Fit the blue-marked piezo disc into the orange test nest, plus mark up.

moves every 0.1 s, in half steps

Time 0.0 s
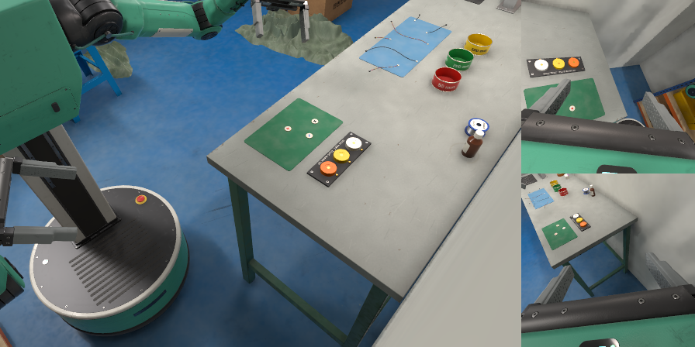C552 R428615330584549524530496405110e360678327 L511624451505559420409469471110e453656533

R496498499 L496498499500500500460
L504518497506496501460
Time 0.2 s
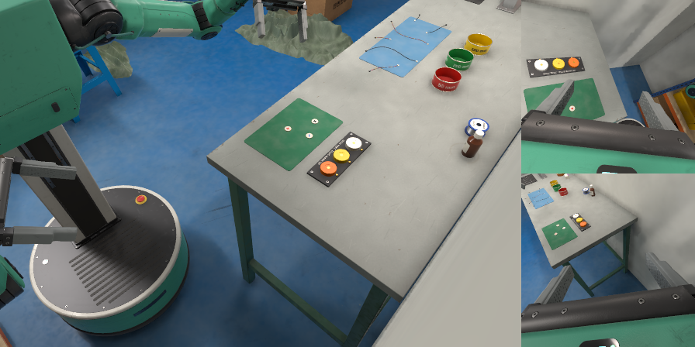C552 R428615330584549524530496405110e360678327 L511625451506560420409469471089e453656533

L517548490514488502460
L528570484522482503462
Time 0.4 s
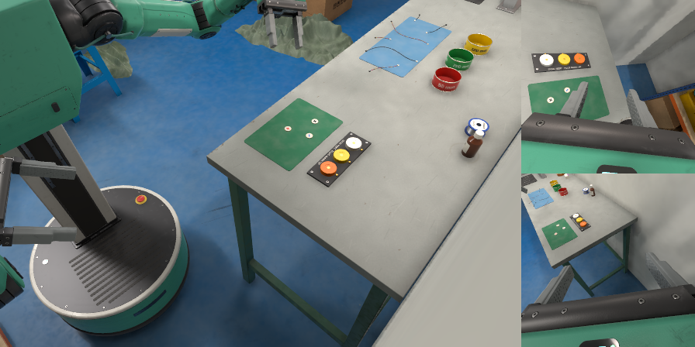C552 R428615330584549524530496405110e360678327 L514631449509565424412470464049e452656534

L533582480526478503500
L533586482528478502500
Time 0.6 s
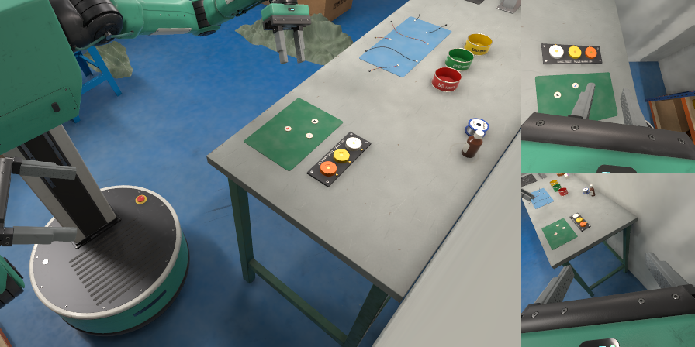C552 R428615330584549524530496405110e360678327 L518641447514572432415473454040e452654535

L531586482528478502500
L530588484528476504500
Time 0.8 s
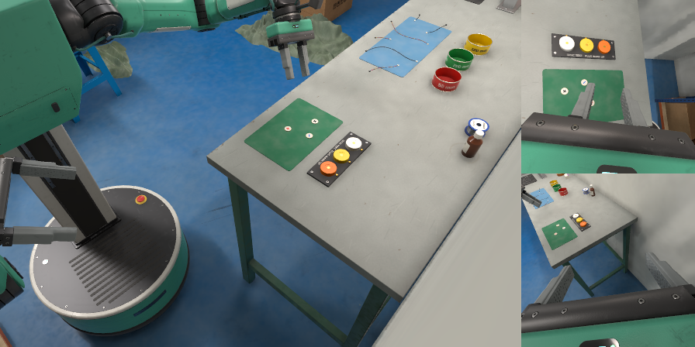C552 R428615330584549524530496405110e360678327 L522651445518579441420477445040e453652536

L530588484528476504500e524458505
L530588484526478501500e530450502
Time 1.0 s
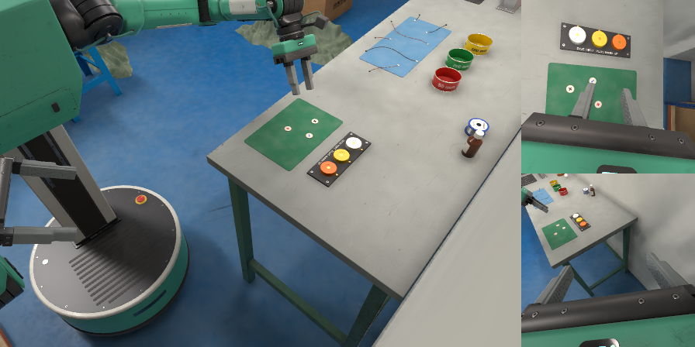C552 R428615330584549524530496405110e360678327 L525661443522585452425482436040e455648536

L528588486526478501500
L526588487526476503500
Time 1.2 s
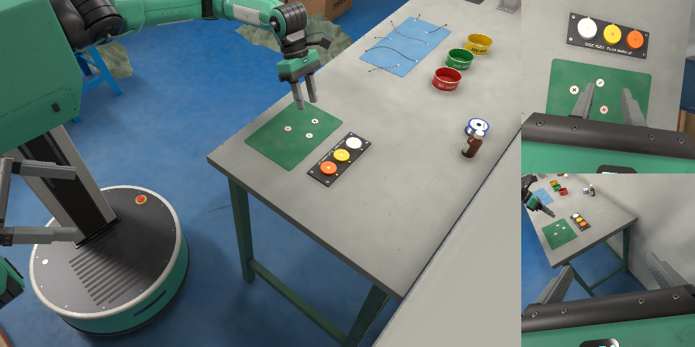C552 R428615330584549524530496405110e360678327 L529671441524589462431488428040e459642536

L524588487526476503500
L518578488524480503500
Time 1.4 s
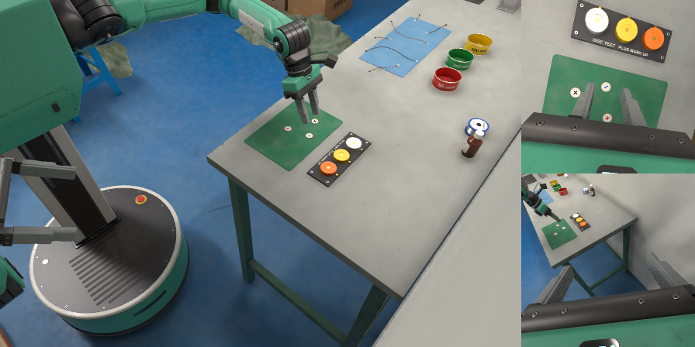C552 R428615330584549524530496405110e360678327 L531680440526593473438494422040e465635534

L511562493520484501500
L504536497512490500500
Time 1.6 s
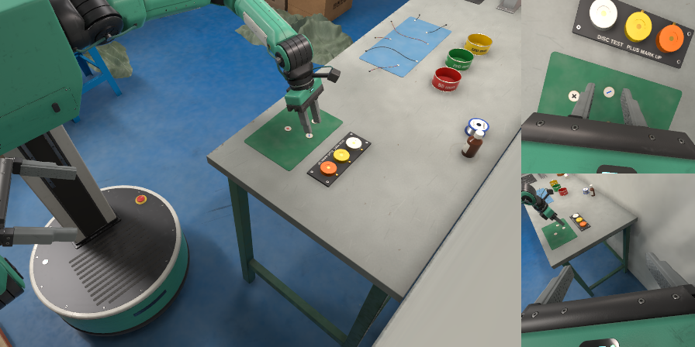C552 R428615330584549524530496405110e360678327 L533687439527594481442500419040e470627531

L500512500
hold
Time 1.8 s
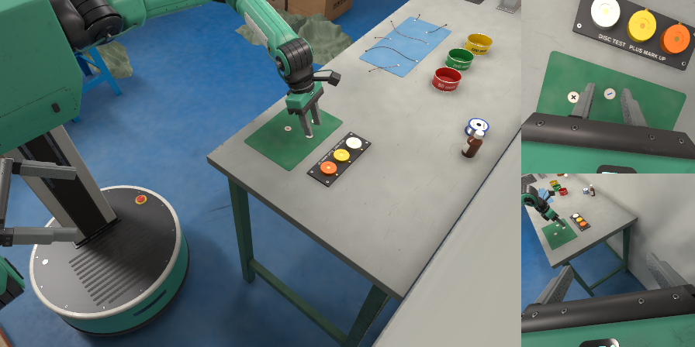C552 R428615330584549524530496405110e360678327 L533688439527595481443500418040e472625530

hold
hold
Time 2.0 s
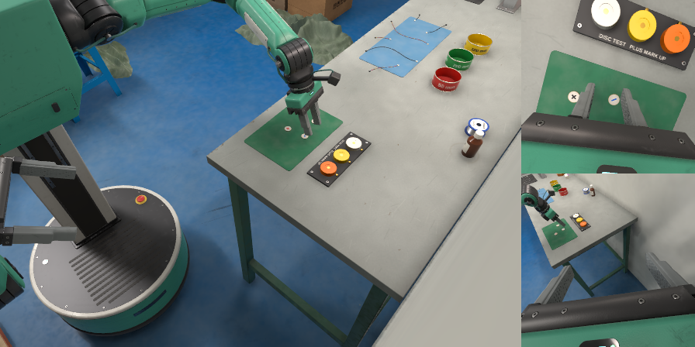C552 R428615331584549524530496405110e360678327 L533688439527595481443500418040e472625530

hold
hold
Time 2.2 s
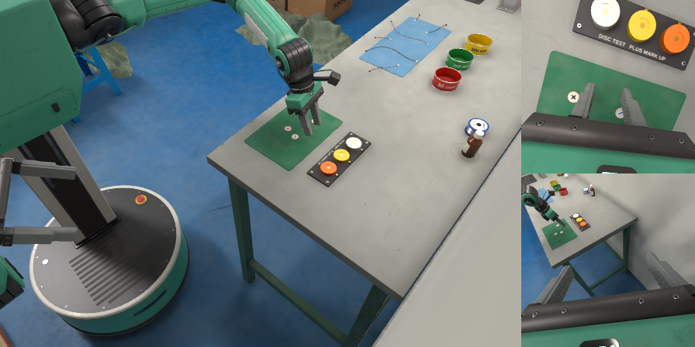C552 R428615330584549524530496405110e360678327 L533688439527595481443500418040e472625530

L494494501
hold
